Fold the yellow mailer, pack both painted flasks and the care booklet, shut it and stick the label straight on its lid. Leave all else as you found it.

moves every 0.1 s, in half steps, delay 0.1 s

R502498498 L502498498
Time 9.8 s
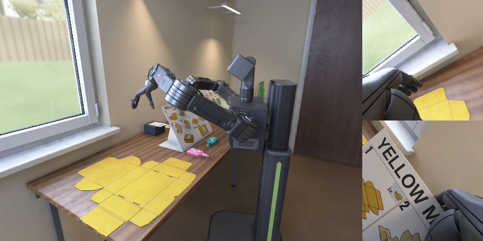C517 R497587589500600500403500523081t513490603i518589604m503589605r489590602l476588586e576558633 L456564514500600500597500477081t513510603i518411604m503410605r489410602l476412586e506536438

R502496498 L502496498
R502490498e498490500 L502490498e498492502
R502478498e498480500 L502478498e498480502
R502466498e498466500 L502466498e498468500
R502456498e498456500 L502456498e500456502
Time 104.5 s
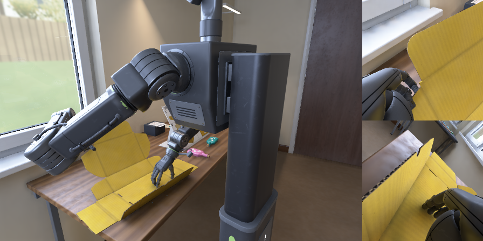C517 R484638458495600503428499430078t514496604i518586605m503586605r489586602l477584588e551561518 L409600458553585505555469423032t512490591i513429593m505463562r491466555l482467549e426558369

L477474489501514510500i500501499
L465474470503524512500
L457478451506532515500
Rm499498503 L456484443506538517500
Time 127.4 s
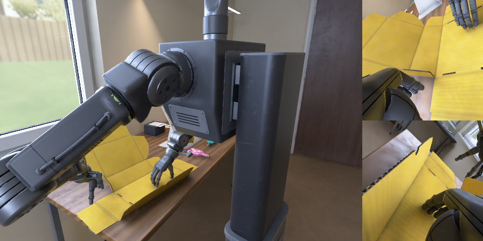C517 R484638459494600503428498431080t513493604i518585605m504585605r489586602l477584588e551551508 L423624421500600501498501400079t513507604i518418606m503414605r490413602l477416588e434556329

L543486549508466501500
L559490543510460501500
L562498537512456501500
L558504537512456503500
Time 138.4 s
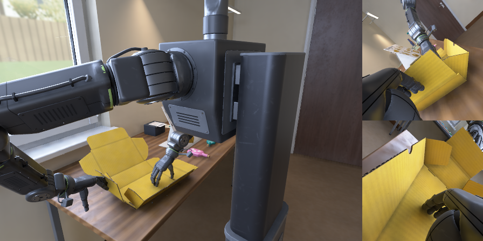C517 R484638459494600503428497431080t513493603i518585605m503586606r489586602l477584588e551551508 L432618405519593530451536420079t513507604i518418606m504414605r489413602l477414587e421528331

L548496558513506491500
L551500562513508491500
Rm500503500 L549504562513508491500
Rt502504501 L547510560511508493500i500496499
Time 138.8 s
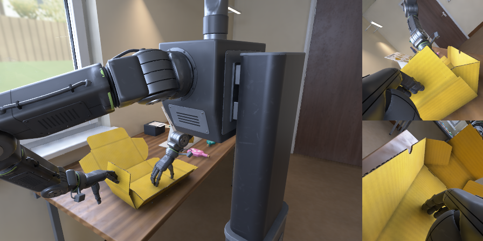C517 R484638459494600503428498431080t513493603i518585605m503586605r489586602l477584588e551551508 L440618415525590536450544425079t513507604i518418606m503414605r489413602l477414587e420533336

L542518553m501500500
L533522542504504498500
L521516525i500498499
L507494507496498504500
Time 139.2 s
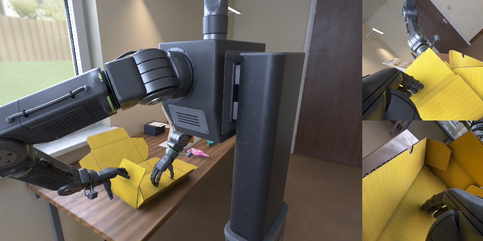C517 R484638459494600503428498431080t513493603i518585605m503586605r489586602l477584588e551551508 L446621423528588539449547428081t513507604i518415606m504413605r489413602l477414587e420539341

L499458492485492510500m500502501
L494428483476486515500i500498499
Ri500501500 L496412479472478517500
L498416480472470515500
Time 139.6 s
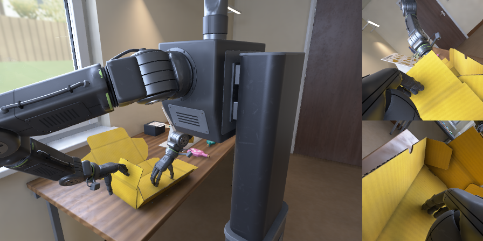C517 R484638459494600503428498431080t513493603i518585605m503586605r489586602l477584588e551551508 L445612420519593530451536420078t513507604i517418606m504415606r489413602l477414587e418528337

L502424482475464511500m500499500r500501501
Rm501503501 L502436484479462510500
Rm501503502 L502452484483462506500i501495498e506444481
L502464484485466504500i501494498e512478465
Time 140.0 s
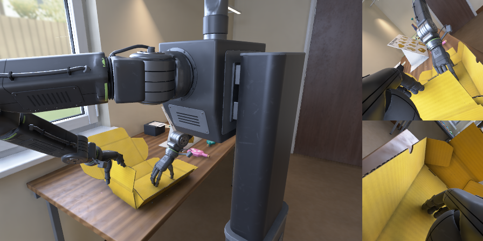C517 R484638459494600503428498431080t513493603i518586605m504586605r489586602l477584588e551551508 L445600417507597521468522408078t513507604i517418606m503415606r489414602l477414587e418514334

Rt502504500i500499500 L504476486490474503500i500496499e514496463
Le511502475
Rm500502501 L503494494
Rt503503500
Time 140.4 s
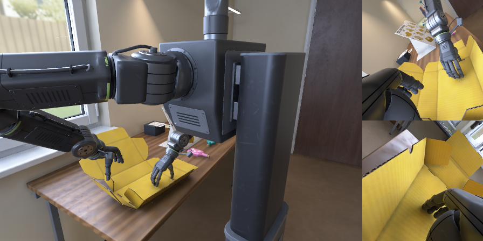C517 R484638459494600503428498431080t513493603i518585605m504587605r489586602l477584588e551551508 L445597415504598517478518404080t513507604i517414605m503415606r489414603l477414587e420514330

hold
hold
hold
Rm500501501
hold
hold
hold
hold
hold
Rm499500502
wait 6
Rm500500501
hold
hold
Rm500499501
hold
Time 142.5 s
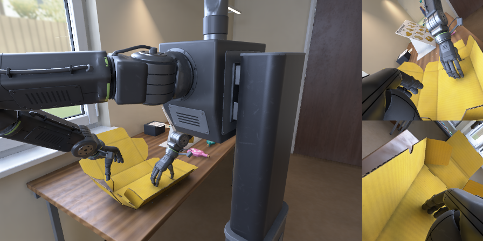C517 R484638459494600503428498430080t513493603i518585605m503586605r489586602l477584588e551551508 L445597415504598517478518404080t513507604i517414605m503415606r489414603l477414587e420513329

hold
hold
hold
Ri500501500
hold
hold
hold
Rm499498502
hold
hold
hold
Rt503504501
Rm500498502
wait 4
L517510506496486500500
L531518510494470499500e512568483
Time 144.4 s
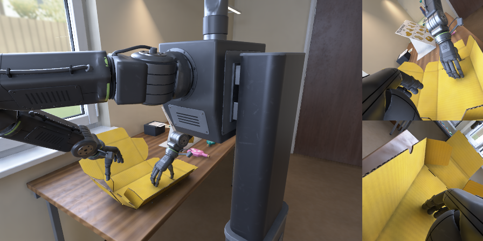C517 R483638458494600503428498430081t513493603i518586605m503586605r489586602l477584588e551551508 L445597415504598517478518404080t513507604i517414605m503415606r489414603l477414587e420514329

L541522513494458499500
L543522513494454501500
L545520515494452501500
L546520519496452502500
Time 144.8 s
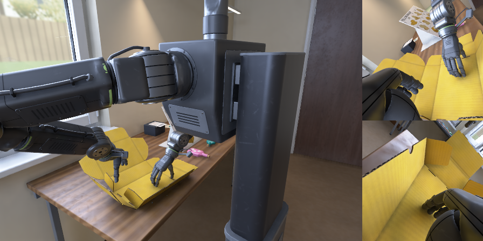C517 R483638458494600503428498430081t513493603i518586605m503586605r489586602l477584588e551551508 L451601417501599514497514401080t513507604i517414605m504415606r489414603l477414587e421525329

L550522522496452500500
L552526520496454500500
L558530521494454499500
L562532519494456497500
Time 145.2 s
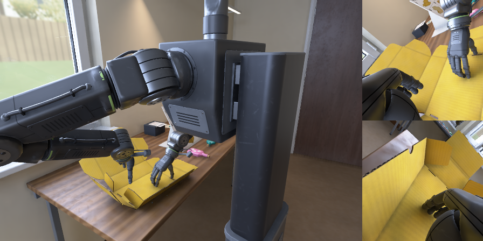C517 R483638458494600503428498430081t513493603i518586605m503586605r489586602l477584588e551551508 L459605420498600510527510404080t513507604i517414605m504415606r489414603l477414587e421541341

L554526516496464498500e518576575
L541520511496474498500e518556554
L529512509498484500500e528556521
L523512509498488500500e550572486
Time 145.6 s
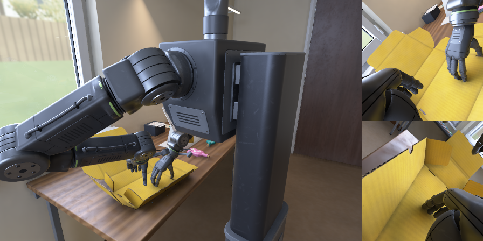C517 R484638459494600503428498430080t513493603i518586605m503586605r489586602l477584588e551551508 L468610423498600507546507411080t513507604i517414605m504415606r489414603l477414587e424552350

L532508516500490498500e588604452
L530508516500490498500e642628420
L521518507498482500500e690634403
L520538500494474499500e727622420
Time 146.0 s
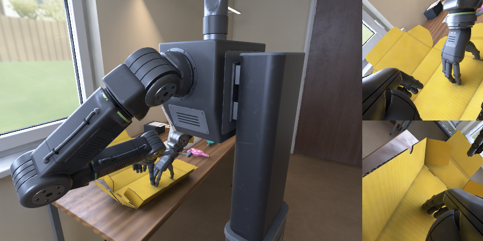C517 R483638459494600503428498430080t513493603i518586605m503586605r489586602l477584588e551551508 L473611426499600506551506414080t513507604i517414605m504415606r489414603l477414587e443571340

L524558501492468499500e723594453
Rm500497501 L527578509492470499500e689566486
L520590522492476499500e650542509
L508596537496482500500e613530529
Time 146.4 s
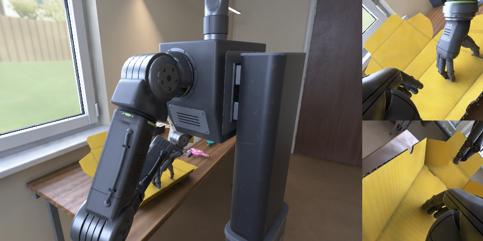C517 R484638458494600503428498430080t513493603i518586605m503586605r489586602l477584588e551551508 L477620427500600501565501424080t513507604i517414605m504415606r489414603l477414587e476585335

L494588548e574522543
L480570548500494502500e533518546
L473554543e505512541
Rm501497502 L476546529t500496501e495508530
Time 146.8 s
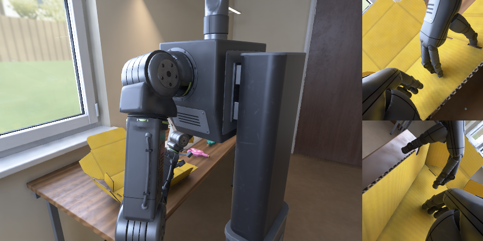C517 R484638458494600504428498430080t513493603i518586605m503586605r489586602l477584588e550551508 L477633433500600499570499428081t512511603i517414605m504415606r489414603l477414587e484588342

Ri500499500 L484542520
L491528509t500497501
hold
Rm501496502 Lm500496501
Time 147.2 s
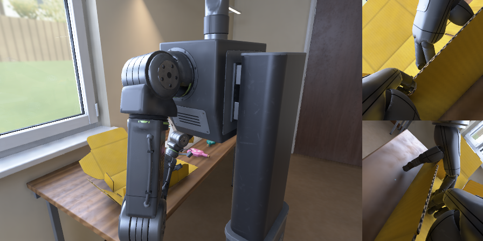C517 R484638458494600504428498431080t513493603i518585605m503586605r489586602l477584588e551551508 L474638437498600501570502428078t513506604i517414605m503418604r489414603l477414587e484588344

Lm500495501
Rm502496502
Li500501500m501494502
Lm501493502
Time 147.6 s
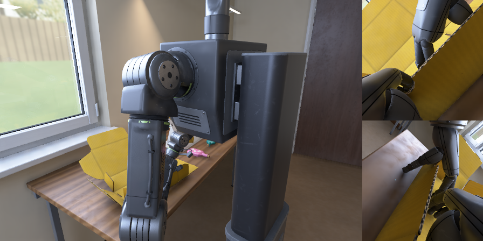C517 R484638458494600504428498431080t512493603i518585605m503586605r489586602l477584588e551551508 L474638437498600502570503428078t513506605i517414605m503417604r489414603l477414587e484588344

hold
Lt500501500m501492503
Lm501491502
Rm503495501
R506500503499502494500 Lm501490502
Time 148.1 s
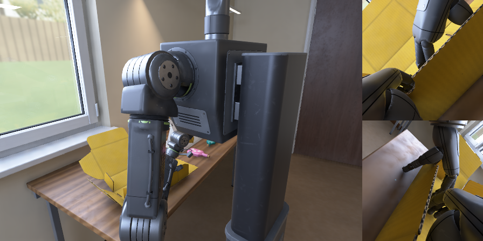C517 R484638458494600504428498431080t512493603i518585605m503586605r489586602l477584588e551551508 L474638437497600502570503429078t513507604i517415605m503417605r489414603l477414587e484588344

R510470503497504492500 Lm501489501
R514440516497514492500
R514416534495528493500t499499501m499500500 Lm501487501
R518416552495540493500t497497501m498503499
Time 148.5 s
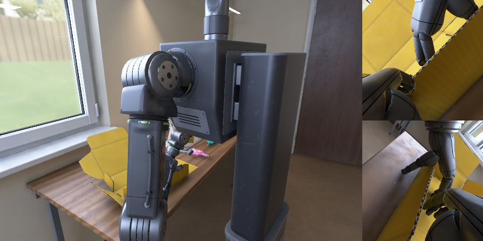C517 R486632460497600503425500434074t516496604i518585605m505582606r489586602l477584588e556547510 L474638437497600502570504429078t513507604i517415605m503418605r489414603l477414587e484589344

R522422567495546495500 Lm501486500
R531438582499550494500m499502499 Lm501486500
R541456597501550492500 Lm501485499
R550470608501550492500m500501500
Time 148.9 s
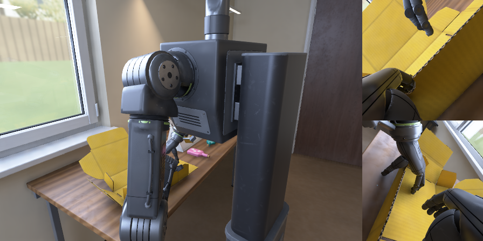C517 R490619471501600501410501456079t513493604i518585605m503585605r489586602l477584588e571541512 L474638437497600502570503429081t512508604i517414605m504402604r489414603l477414587e484589344

R555476613503548492500 Li500502501m500504502
R542484610501548490500 L500512496496500496500t501497501m499507502
R516496605500546484500 Li501503501m499510503
R484510599494544479500e477490509 Lm499512502
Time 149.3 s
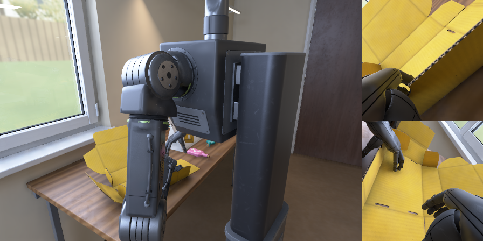C517 R499616489506600500402506483079t513493604i518585605m503586605r489586602l477584588e581535512 L474639437498600502570502428081t512508604i517412605m504400603r489414603l477414587e484589344

R457520594491542477500 Lt501494502i500503501r500502500l500502501
R437530587489540475500 Lt501484503i500507502m499514502
R428536580487538474500 Lt501475503i500512503m499516503
R421542569487534476500 Lt501473502i500514503m500516503
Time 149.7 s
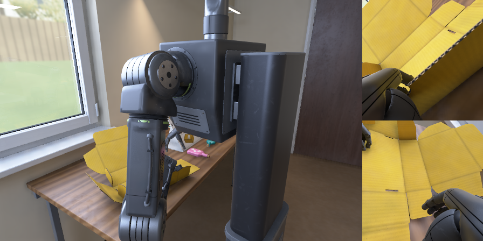C517 R493619505519598491402519506079t513493604i518585605m503586605r489586602l477584588e570536514 L474638437498600502570502428081t512505605i517413605m504403603r489416602l477416588e484588344

R417548559486530478500 Lt501477502i500512503r500501500l500501501
R427552526488524482500 Lt501484501i500509502r500502500
R447556486493516489500 Lt501490500i500506501
R477540459 Lt501492501i500505501m500509502
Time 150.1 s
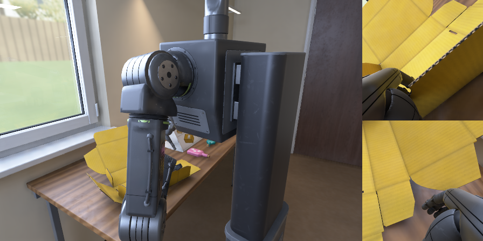C517 R482626513527594480407531519079t513493604i518585605m503586605r489586602l477584588e556541513 L474638437499600501570501429069t512495607i517418606m504408604r489417602l477417588e484588344

R502516452e496502500 Lt501493501i500503501m500508502
R517488458504498502500e523486507 Lt501494500i500502500
R524470463505494509500
R529464461508488515500 Lt501493500
